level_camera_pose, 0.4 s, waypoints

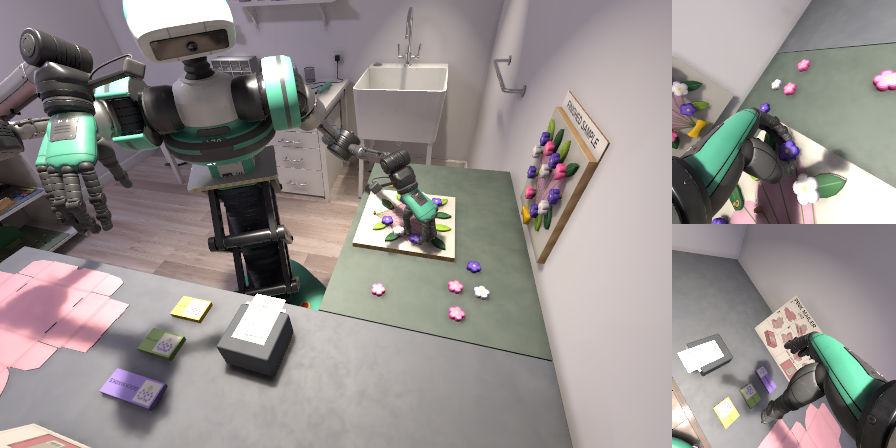R -380 276 408, 0 100 0, 19 0 -98, 96, tips 15 -12 123, 21 106 124, 4 106 125, -13 107 122, -28 104 102. L 188 620 654, -1 100 0, -68 -1 73, 28, tips 15 -24 124, 24 -67 125, 6 -67 125, -10 -43 56, -22 -42 51. Base. Camera 667, -4 65 76, 100 7 0
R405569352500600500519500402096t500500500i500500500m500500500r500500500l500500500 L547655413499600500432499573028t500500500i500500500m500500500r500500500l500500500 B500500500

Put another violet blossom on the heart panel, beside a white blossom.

L547656413499600500432499573014t500501500i500501500m500501500l501501501
